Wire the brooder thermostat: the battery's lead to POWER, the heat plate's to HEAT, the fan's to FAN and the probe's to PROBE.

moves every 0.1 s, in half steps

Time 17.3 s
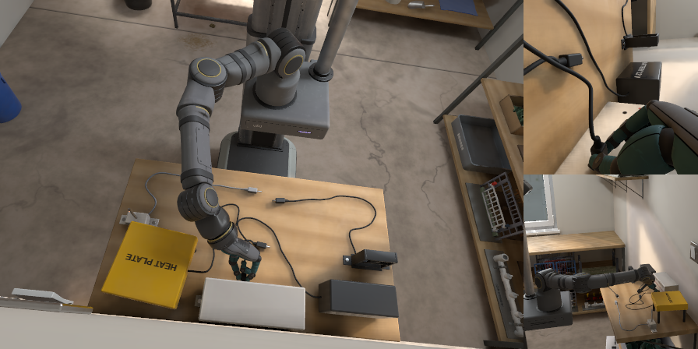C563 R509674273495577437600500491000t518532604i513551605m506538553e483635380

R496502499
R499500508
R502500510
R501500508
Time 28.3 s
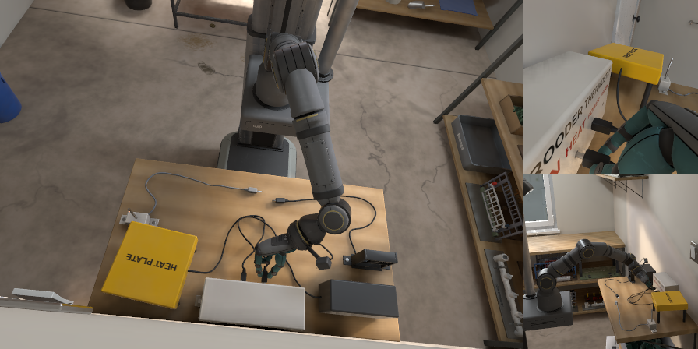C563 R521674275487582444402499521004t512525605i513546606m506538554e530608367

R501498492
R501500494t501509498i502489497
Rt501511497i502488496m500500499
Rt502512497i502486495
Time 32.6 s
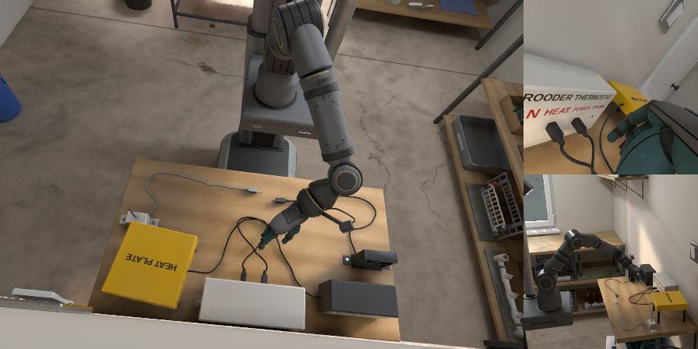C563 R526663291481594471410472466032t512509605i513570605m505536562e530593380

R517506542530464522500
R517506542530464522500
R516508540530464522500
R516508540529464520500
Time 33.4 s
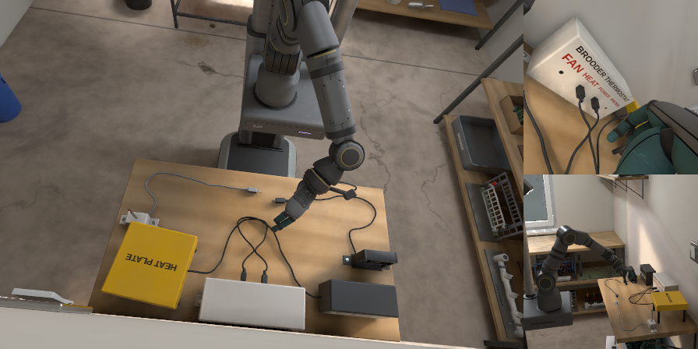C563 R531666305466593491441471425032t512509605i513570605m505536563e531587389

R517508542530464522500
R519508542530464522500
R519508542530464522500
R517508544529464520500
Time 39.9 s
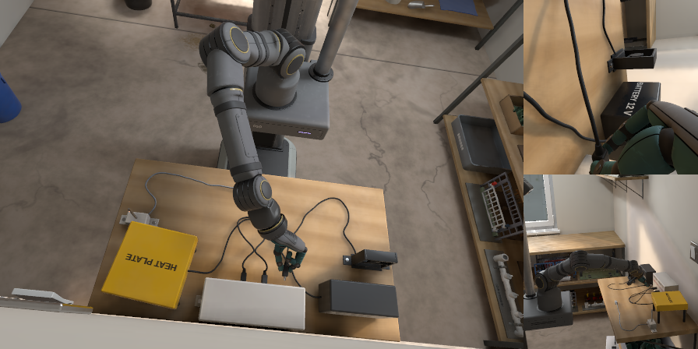C563 R535674278493579439599500489002t513528604i513548605m506538553e494611380

R498506488
Rt501512497i502488496
Rt501507498i501492497
Rt501506498i501493498m500500501
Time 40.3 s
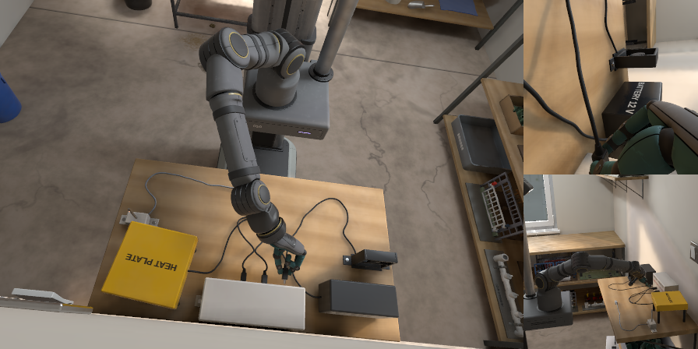C563 R534675277494579439600500491003t513528604i513549606m506538553e494613378

hold
Rt501507498
R500498500m500500501
hold
hold
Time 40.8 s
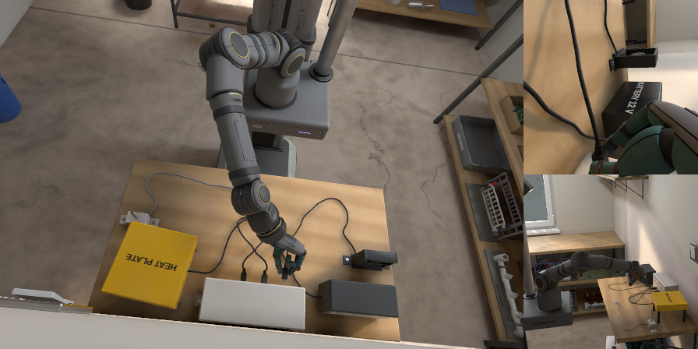C563 R534675277494579439600500491003t513528604i513549606m506538554e494613378

R499500494500498500500
R498500490498496500500
R498502486
R498500486
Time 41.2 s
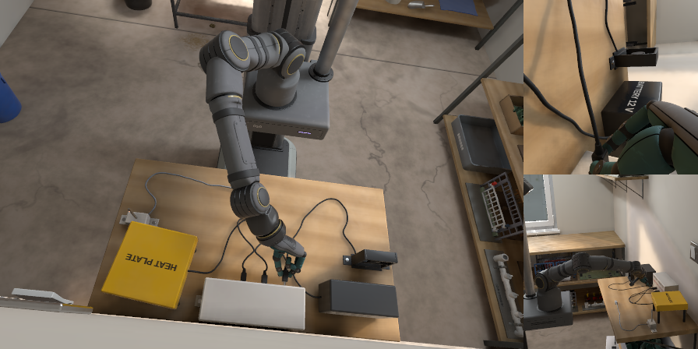C563 R534675276495578438600500492003t513528604i513549606m506538554e494614377

R498500486
R498500488
R498498488
R498498490
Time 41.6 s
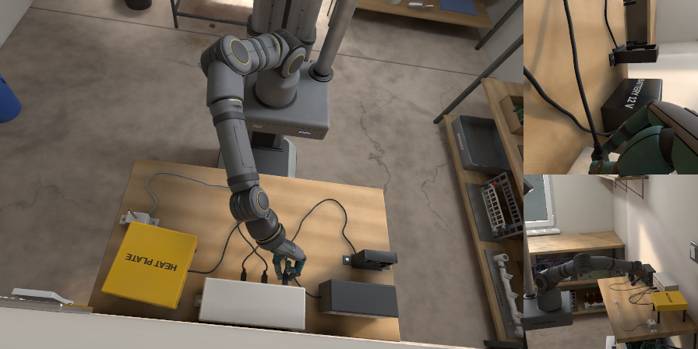C563 R534675274495578438600500493003t514528604i513549606m506538554e495615376

R496498490t500508498i501491497
Rt500509498i502490497m500500499
Rt499511497i502488496
Rt499512496i502487495
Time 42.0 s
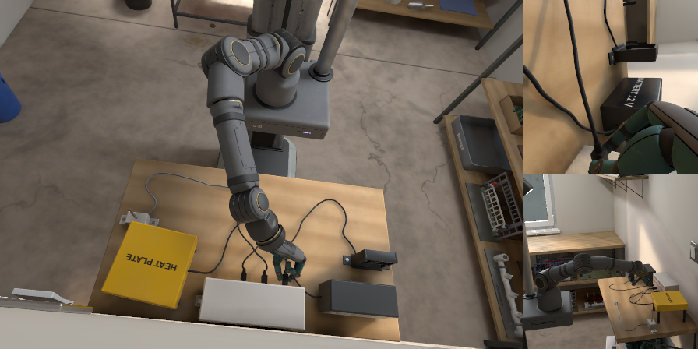C563 R534675273495578438600500493002t514528604i514549606m506538554e495616375

Rt499513496i502486495
Rt500514495i503485494m500500499
Rt501521492i504478490
R495500495t502528487i505472485
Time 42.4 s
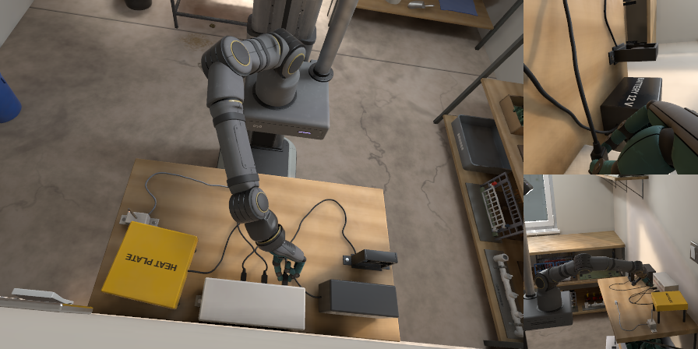C563 R534675273495578438600500493002t514529604i515548606m506538553e495616375

R495498493i505471484
R495498491
R494498485
R493500481
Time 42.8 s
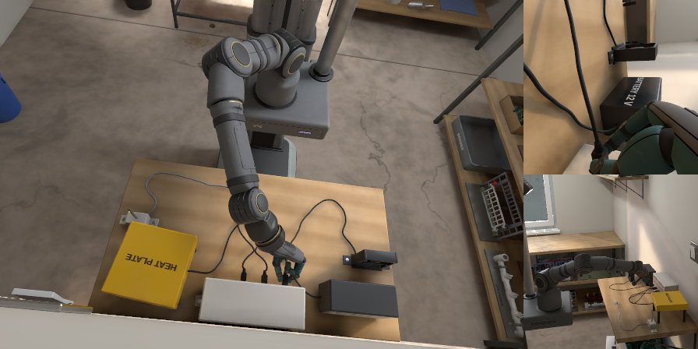C563 R534674272496579438600500493001t514529604i513548606m506538553e495616375

R492500477
R490500473
R488500474
R491500479
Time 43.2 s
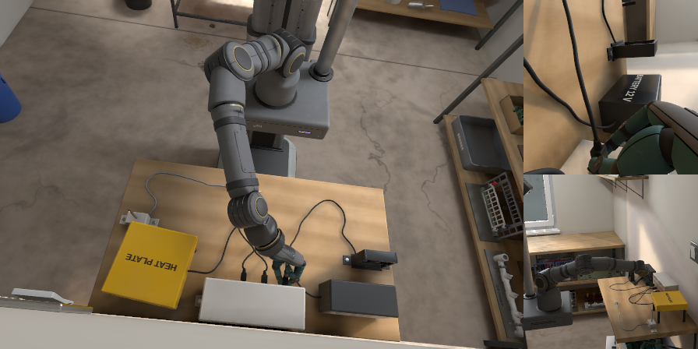C563 R534674271496579439600500494001t517529604i513548606m506538553e496618373

hold
R491502483
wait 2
R496502499
R499500508
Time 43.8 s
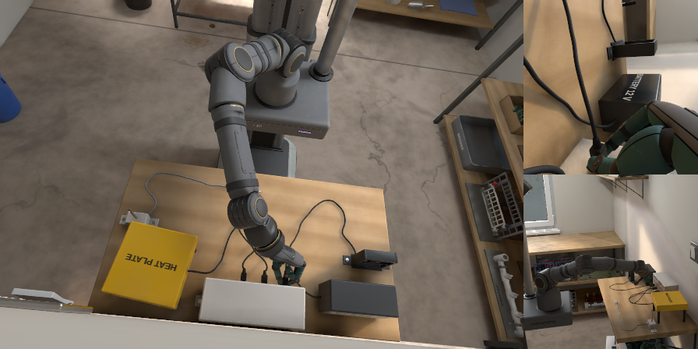C563 R534674270496579438600500494001t518530604i513548606m506538553e496618373

R500500510
R501500508
Rt501525489i506473486
Rt501521491i505477489
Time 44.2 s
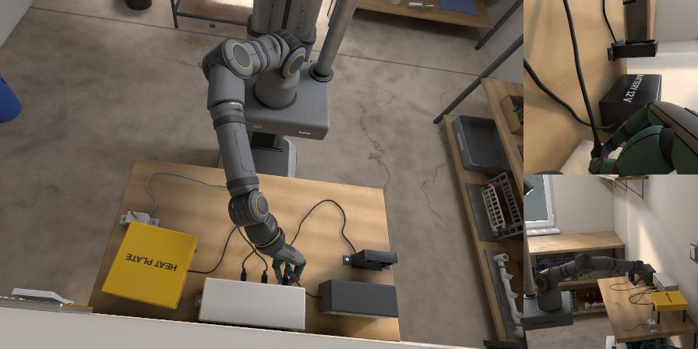C563 R534674271495578438600500493001t515529604i513549606m506538553e495617374

Rt501524490i505474487
Rt502526488i506472485
R498500502t501514495i503485494
R500500500t500500499i500501500
Rt500499500
R500500500t500498500i499501500
R501490506t500498500i500501500
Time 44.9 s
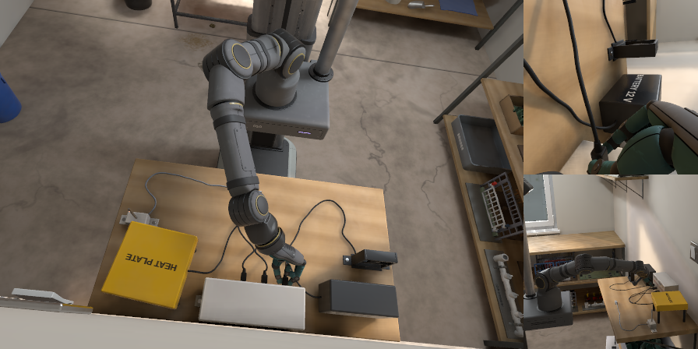C563 R534674271495578438600500493004t515527604i513551606m506538553e496617374

R501474518502502498500t500498500i500502500
R501458530507508493500t499493500i500508499m500499504
R500450536512518484500t498488500i499513499
R496452541519528477500t498484500i499516499m500499506
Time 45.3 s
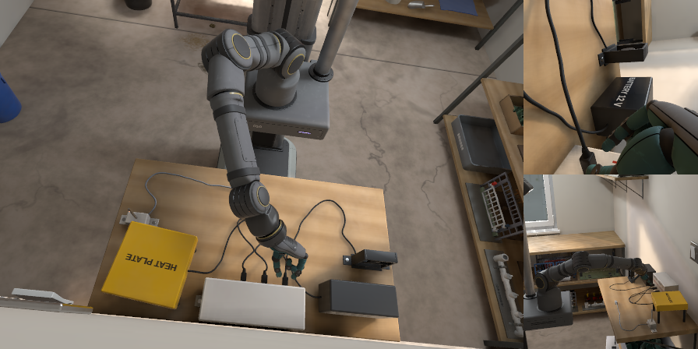C563 R534669275496580440599497489015t514520604i513558605m506537556e495612378

R493460544522532472500i500512500m500500505
R485468547524534472500m499500505
R479476550524534472500t500498500
R473486551524534472500m500500502
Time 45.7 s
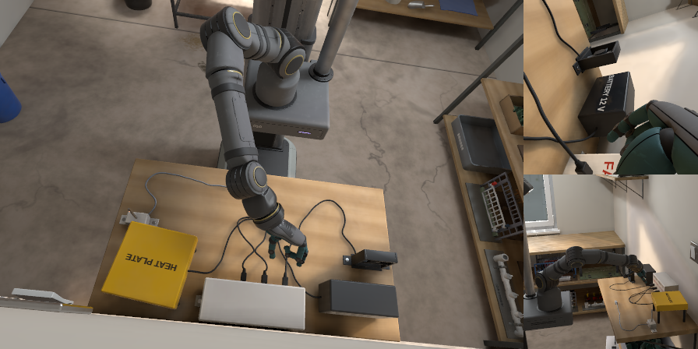C563 R532664283498587451594485469032t513509604i513570605m505536561e494605385

R472494551522534470500
R469502549522534470500
R467504550524534470500
R465506548524534472500
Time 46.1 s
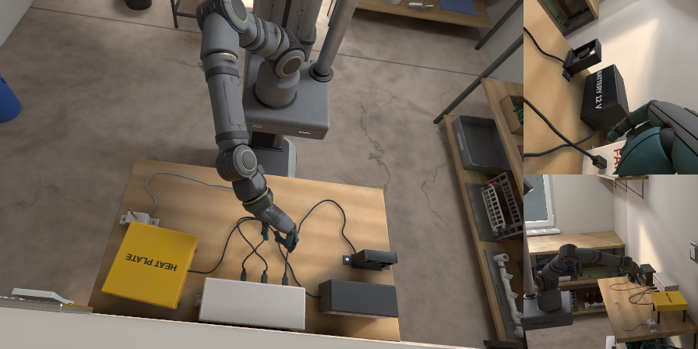C563 R528663291504592462583475449032t513509604i513570605m505536562e492601393

R465506550524532472500
R465508550524534472500
R465508550524534470500
R467506550524534470500
